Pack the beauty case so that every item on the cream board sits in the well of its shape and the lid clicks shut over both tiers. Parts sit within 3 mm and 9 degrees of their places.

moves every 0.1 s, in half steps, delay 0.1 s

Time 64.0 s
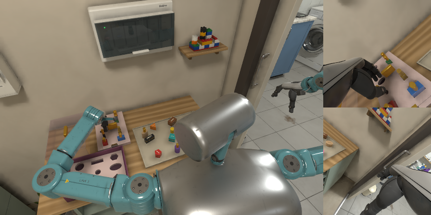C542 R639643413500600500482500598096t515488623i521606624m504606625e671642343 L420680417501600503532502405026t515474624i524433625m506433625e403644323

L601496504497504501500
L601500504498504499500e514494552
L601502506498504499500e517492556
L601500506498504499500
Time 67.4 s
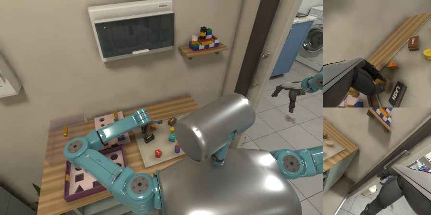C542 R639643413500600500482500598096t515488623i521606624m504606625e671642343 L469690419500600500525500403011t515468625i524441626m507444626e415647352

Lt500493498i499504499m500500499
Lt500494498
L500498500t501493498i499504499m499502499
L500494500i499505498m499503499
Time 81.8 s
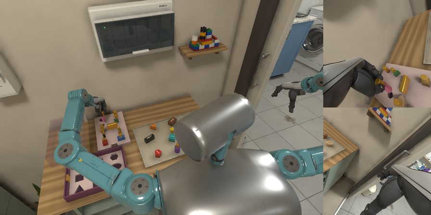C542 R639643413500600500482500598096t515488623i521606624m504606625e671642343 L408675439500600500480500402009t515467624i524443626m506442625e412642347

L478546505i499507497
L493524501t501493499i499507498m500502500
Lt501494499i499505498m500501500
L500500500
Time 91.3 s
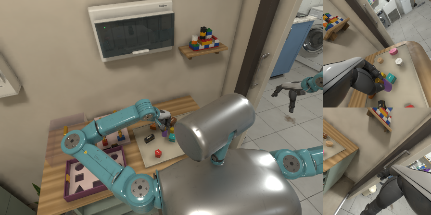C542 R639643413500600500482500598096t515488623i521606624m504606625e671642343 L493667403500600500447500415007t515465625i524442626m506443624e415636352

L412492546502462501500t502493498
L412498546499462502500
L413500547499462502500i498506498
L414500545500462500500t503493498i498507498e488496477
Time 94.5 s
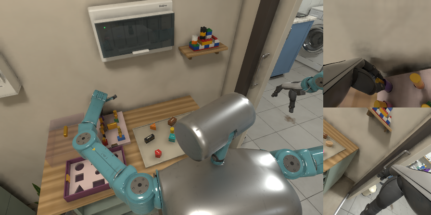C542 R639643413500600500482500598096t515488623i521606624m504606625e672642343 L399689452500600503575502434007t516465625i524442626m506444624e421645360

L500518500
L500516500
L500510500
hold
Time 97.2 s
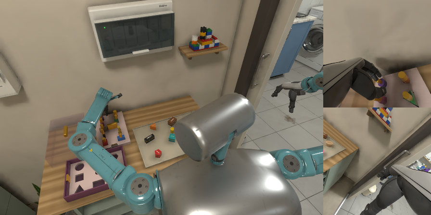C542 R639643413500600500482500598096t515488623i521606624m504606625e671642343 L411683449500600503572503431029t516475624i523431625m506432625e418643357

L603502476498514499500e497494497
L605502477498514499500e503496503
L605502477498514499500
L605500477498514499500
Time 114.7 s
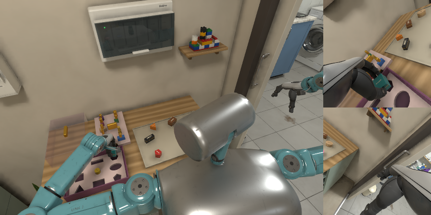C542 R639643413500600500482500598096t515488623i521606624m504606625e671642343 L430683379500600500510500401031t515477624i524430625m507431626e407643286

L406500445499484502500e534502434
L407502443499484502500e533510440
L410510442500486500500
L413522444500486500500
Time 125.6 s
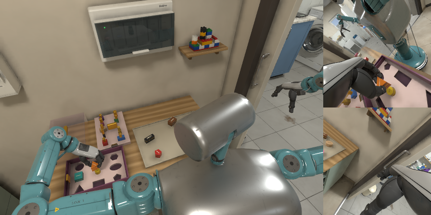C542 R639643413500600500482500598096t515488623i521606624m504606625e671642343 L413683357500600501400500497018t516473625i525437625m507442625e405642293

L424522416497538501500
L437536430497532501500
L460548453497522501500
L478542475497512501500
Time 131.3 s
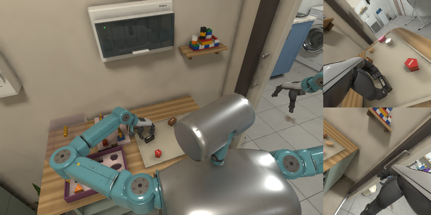C542 R639643413500600500482500598096t515488623i521606624m504606625e671643343 L475691410500600499419500441037t515479625i524427625m506427625e409645342

hold
hold
hold
Lt500501500i500498501m500501500
Lt500507501i498490502m499508496
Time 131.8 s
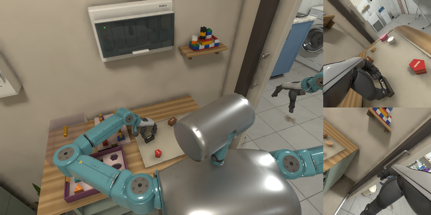C542 R639643413500600500482500598096t515488623i521606624m504606625e671643343 L476693411500600500420500440037t515479625i524427625m506427625e410645343

Lt500519501i496479501m499522479
Lt500526499i494474498m500527459
Lt500525497i494481497m500518461
Li495488497m501505474
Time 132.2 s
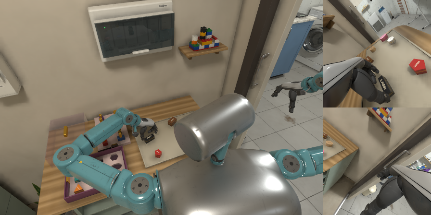C542 R639643413500600500482500598096t515488623i521606624m504606625e671643343 L476693411500600500420500440053t515497626i520406627m505451601e410645343

Lm501501490
Lm500500495
Lm500500498
L500508500500498500500t500489502i500505502
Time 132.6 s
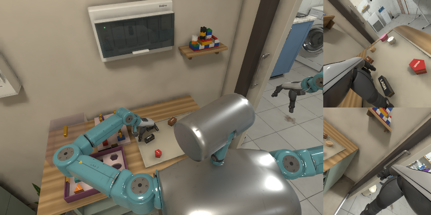C542 R639643413500600500482500598096t515488623i521606624m504606625e671643343 L476693411500600500420500440072t515512623i515394624m506457575e410645343

L500522500t500483502i500511502
L503530499500498500500i500511501
L503528499t500496500i500511500
L500520500t500498500i500504500
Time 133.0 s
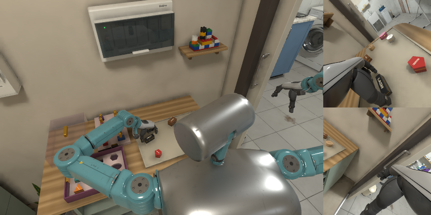C542 R639643413500600500482500598096t515488623i521606624m504606625e671643343 L476698411500600500421500439049t515497625i515408625m506456575e410647343

Li500501500
Lt500494500i500504500m500500499
Lt500500499i500501500m500500499
Lt500499500i500503500
Lm500500501
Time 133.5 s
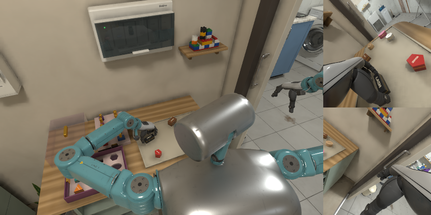C542 R639643413500600500482500598096t515488623i521606624m504606625e671643343 L476699411500600500421500439045t515494624i515411626m506456574e410648343

Lt500495500i500504500
Lt500496500i500504500
Li500504500
Lt500497500i500505500
Lt500497500i500505500
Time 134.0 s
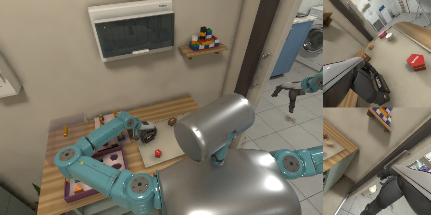C542 R639643413500600500482500598096t515488623i521606624m504606625e671643343 L476699411500600500421500439039t515491625i516416626m506456575e410648343

Lt500497500i500505500
Lt500499500i500502500m500500499
Lt500495500i500505500m500500498
Lt500490499i500509499m500500497
Li501510499m500500497
Lt501488499i501511499m500500497
Li501511499m500500497
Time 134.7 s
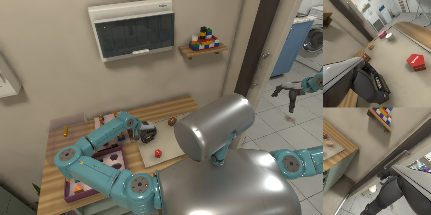C542 R639643413500600500482500598096t515488623i521606624m504606625e671643343 L476699411500600500421500439035t515488624i515420626m506456571e410648343

Lm500500497
Lm500500497
L500498500
L500494500m500500497
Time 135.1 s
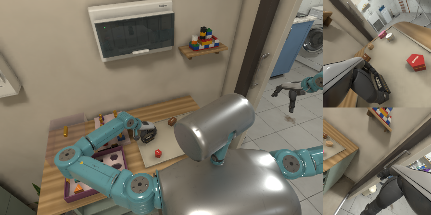C542 R639643413500600500482500598096t515488623i521606624m504606625e671643343 L476699411500600500421500439035t515488624i515420626m506456567e410648343

L498480499
L495462496m500500497
L477446488500504500500
L448438474500508500500
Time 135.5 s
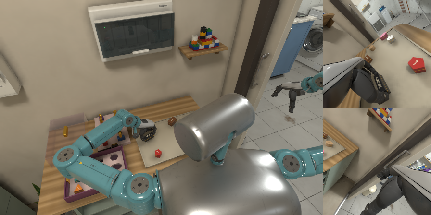C542 R639643413500600500482500598096t515488623i521606624m504606625e671643343 L474692410500600500420500440035t515488624i515420626m506456564e409645341

L421448460500512500500m500499499
L408468452500514500500e477486424
L400486449497516501500
L398496448497516501500
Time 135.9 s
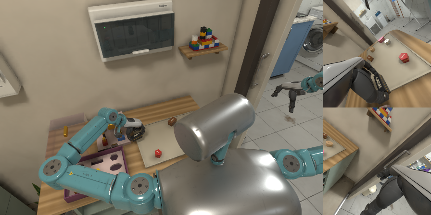C542 R639643413500600500482500598096t515488623i521606624m504606625e671642343 L456684401500600501415500448035t515488624i515420626m506455563e404643326

L397502447500516500500
L397502447500516500500
L397500445497516501500
L399502446497516501500
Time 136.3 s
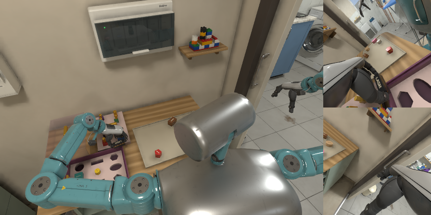C542 R639643413500600500482500598096t515488623i521606624m504606625e672642343 L434684389500600501409501458035t515488624i515420626m506455563e403643312

L398510448499514502500
L400522449499514502500
L418534457497512501500
L446548474497508501500
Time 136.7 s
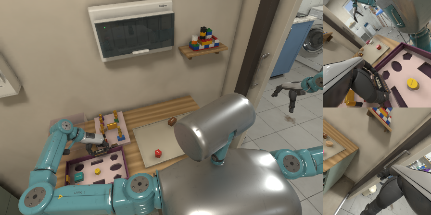C542 R639643413500600500482500598096t515488623i521606624m504606625e672642343 L414688379500600501405501468035t515488624i515420626m506455563e403643306

L473544488499504502500
L489524495499502502500
hold
L500502500
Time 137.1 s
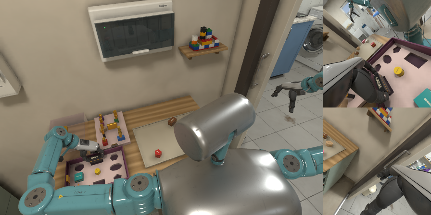C542 R639643413500600500482500598096t515488623i521606624m504606625e672642343 L410693377500600500405500470035t515488624i515420626m506455563e403644305

hold
hold
hold
L503506499
L505512498501498498500
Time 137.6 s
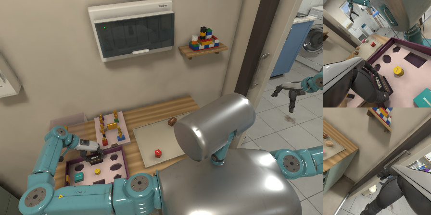C542 R639643413500600500482500598096t515488623i521606624m504606625e672642343 L410694377500600500405500470035t515488624i515420626m506455563e403644306

L503512497
L501508498
L500510500
L500514500
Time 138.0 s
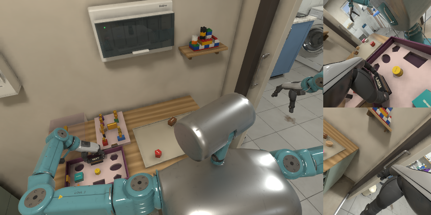C542 R639643413500600500482500598096t515488623i521606624m504606625e672642343 L411696377501600500405501469035t515488624i515420626m506455563e403644305

L500514500
L500510500
L500506500
hold
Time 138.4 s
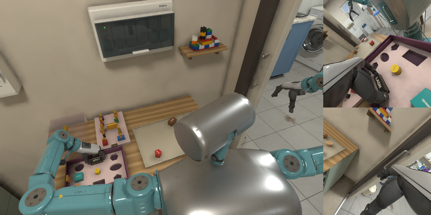C542 R639643413500600500482500598096t515488623i521606624m504606625e672642343 L411699377501600500405501469035t515488624i515420626m506455563e403644305

hold
Lt500491499i501509499
Lt500497500i500503500
Lt500501500i500499500
Lt500501500
Lt500502500i500498500
Lt500502500i500498500
Lt500506500i500493500m500500502
Li500492500m500501506
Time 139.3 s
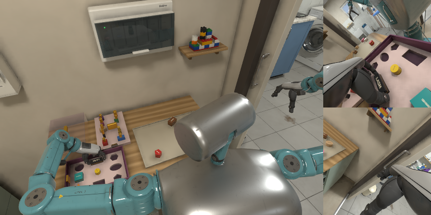C542 R639643413500600500482500598096t515488623i521606624m504606625e672642343 L411699377501600500405501469042t515493624i515416626m506455563e403644305

Lm500500506
Lt500501500i500498500m500500506
Lm500500505
L500498500m500501504
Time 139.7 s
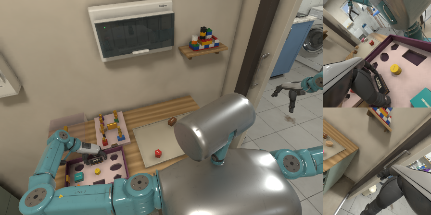C542 R639643413500600500482500598096t515488623i521606624m504606625e672642343 L411699377501600500405501469048t515496624i515410626m506456570e403644305

L500494500
L506476505500498500500m500500502
L518458513500496500500m500500501
L543454530500492500500
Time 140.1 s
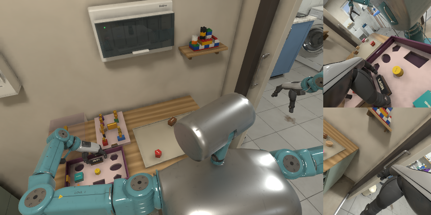C542 R639643413500600500482500598096t515488623i521606624m504606625e672642343 L412695378501600500405501468047t515496624i515410626m506457574e403644305

L567462545500490500500
L582478556500488500500
L588494559498486499500
L589500560500486500500e500500548
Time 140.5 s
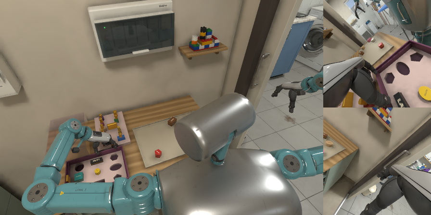C542 R639643413500600500482500598096t515488623i521606624m504606625e672642343 L426689387500600500408500461047t515496624i515410626m506457574e402644310

L588500559501486498500e502496549
L588498559503486499500
L588500559500486500500
L589500560500486500500
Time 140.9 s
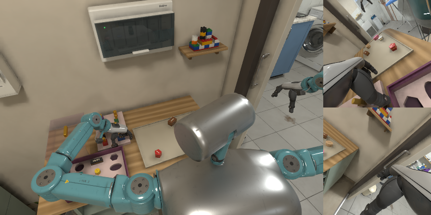C542 R639643413500600500482500598096t515488623i521606624m504606625e671642343 L447689402500600499413500450047t515496624i515410626m506457574e404644325

L589500560503486499500
L588500559503486499500
L588500559500486500500
L588500559500486500500e534492576
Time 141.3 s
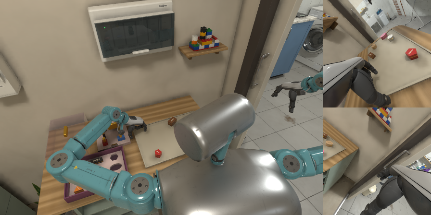C542 R639643413500600500482500598096t515488623i521606624m504606625e671642343 L464689413500600500418500443047t515496624i515410626m506457574e407644337

L588500559503486499500e542488578
L588500559503486499500
L588500559502486501500
L587502561500486500500
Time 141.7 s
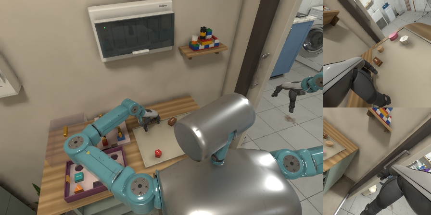C542 R639643413500600500482500598096t515488623i521606624m504606625e671642343 L483689425500600500424500435047t515496624i515410626m506457574e416643354

L587502561500486500500
L586502558502486501500e573490568
L582504556502486501500e574488559
L565514545502488501500
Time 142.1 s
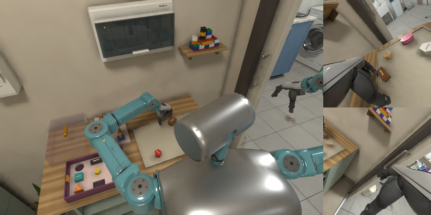C542 R639643413500600500482500598096t515488623i521606624m504606625e671642343 L502689438500600499431499427047t515496624i515410626m506457574e431642370

L543524530503492499500
L519520515
hold
L499502502500500500500
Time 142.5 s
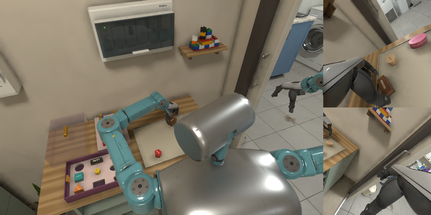C542 R639643413500600500482500598096t515488623i521606624m504606625e671642343 L510693443500600500435500424047t515496624i515410626m506457574e440642376

hold
L500500500
hold
L500502500t500498500i500502500
L500514500500498500500i500501500
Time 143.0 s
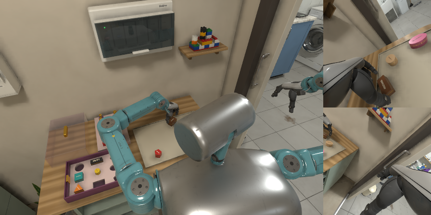C542 R639643413500600500482500598096t515488623i521606624m504606625e671642343 L510693443500600500435500424047t515496624i515410626m506457574e441643376

L500526500t500494500i500505500m500500498
L500528500t500498500i500503500m500499500
L500524500t500497500i500503500m500499500
L500514500t500501500i500500499m500500501
